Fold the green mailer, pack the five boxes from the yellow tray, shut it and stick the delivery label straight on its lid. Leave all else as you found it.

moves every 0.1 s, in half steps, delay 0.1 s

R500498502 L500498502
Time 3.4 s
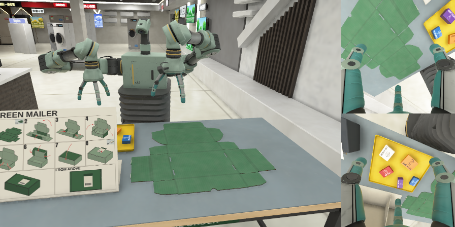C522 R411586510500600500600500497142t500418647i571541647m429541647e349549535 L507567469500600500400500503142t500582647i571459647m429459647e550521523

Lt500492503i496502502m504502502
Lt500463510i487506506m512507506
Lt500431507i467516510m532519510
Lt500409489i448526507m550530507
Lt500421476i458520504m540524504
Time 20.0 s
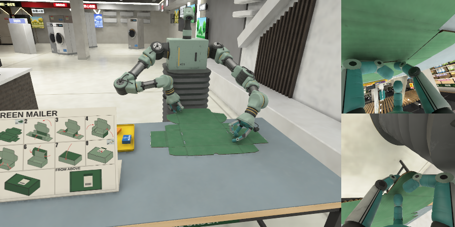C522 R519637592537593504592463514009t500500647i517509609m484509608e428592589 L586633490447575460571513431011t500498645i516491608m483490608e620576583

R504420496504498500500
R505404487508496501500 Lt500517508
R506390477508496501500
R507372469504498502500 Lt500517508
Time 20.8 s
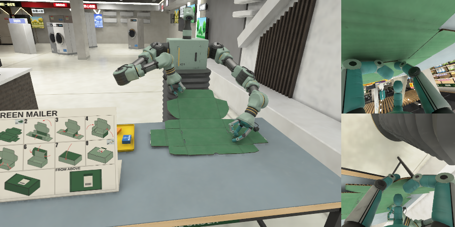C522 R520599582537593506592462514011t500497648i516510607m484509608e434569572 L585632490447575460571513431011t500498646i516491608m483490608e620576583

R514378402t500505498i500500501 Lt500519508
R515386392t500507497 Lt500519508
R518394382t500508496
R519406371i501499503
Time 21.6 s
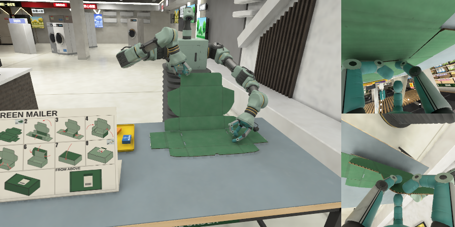C522 R525567541538592506591462514012t500504645i517509608m484509608e445543562 L585632490447575460571513431010t500500646i516491608m483490608e620576583

R519476349t500502498
R517488352t500501500
R518500357t500499500
R516510378t500498501
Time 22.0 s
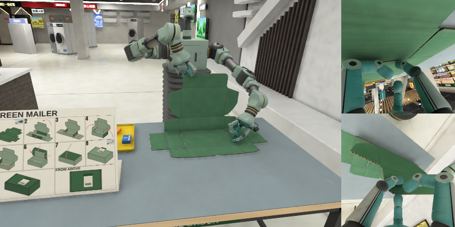C522 R528564516538592506591462514013t500506643i517509609m484509608e459534558 L585632490447575460571513431010t500500647i516491608m483490608e620576583

R514516398t500497502
R511520410t500496502
R509524415490504499500t500496503 Lt500517507
R509532413479508496500t500496503
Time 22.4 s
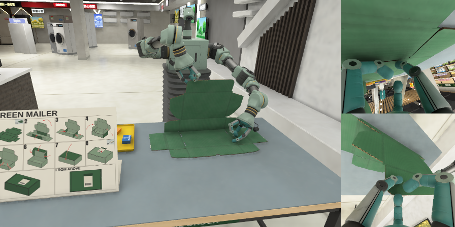C522 R530566499538592504591462514011t500503645i517509609m484509608e475530556 L585632490447574460571513431010t500500647i516491608m483490608e620576583

R504524443482508498500t500496502
R498502500500500502500
R495480553513496505500t500497501
R492472579
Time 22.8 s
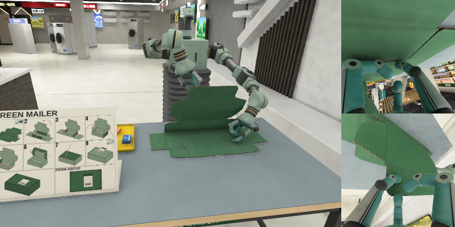C522 R530568495538593501592462514010t500499647i517509609m484509608e477531556 L585632490447574460571513431010t500500646i516491608m483490608e620576583

R491476587506498501500
R489480590
R487482606
R486484624t500501500 Lt500516507
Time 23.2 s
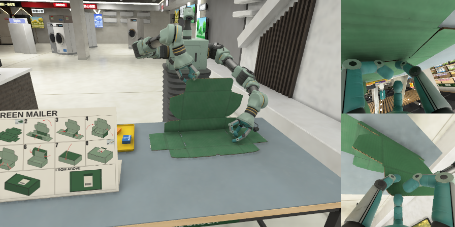C522 R528564510537593503592463514010t500498647i517509609m484509607e462533558 L585632490447574460571513431010t500500646i516491608m483490608e620576583

R484496642t500502499
R483510650m499500501
R483526652
R485540652
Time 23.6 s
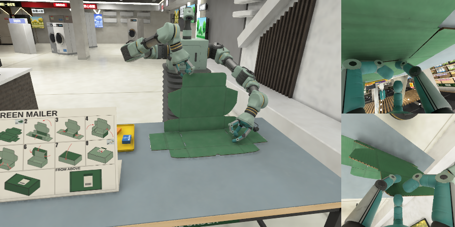C522 R525564535538593502592462514009t500500647i517509609m484509606e446539562 L585632490447575460571513431010t500500647i516491608m483490608e620576583

R487554648 Lt500515507
R486564642
R490554604m498501505
R496534559m497501507
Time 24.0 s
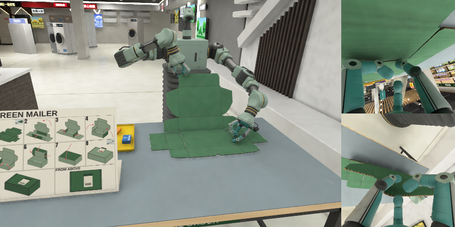C522 R522573558538593502592462514008t500500647i517509609m485509604e438548565 L585632490447575460571513431010t500501647i516491608m483490608e620576583

Rm496502507 Lt500514506
Rm496502508
Rm496502507 Lt500513506
Rm495502507
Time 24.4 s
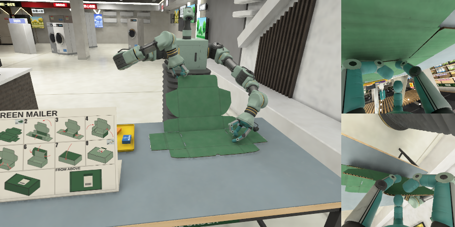C522 R522575561538593503592462514009t500500647i517509609m484510608e437549566 L585632490447575460571513431010t500501647i516491608m483490608e620576583

Rm497501503 L513508513503502494500
Rm500500498 L531478527504506483500
Rm502499497 L561454546507510469500t500513506
L593450567509514453500
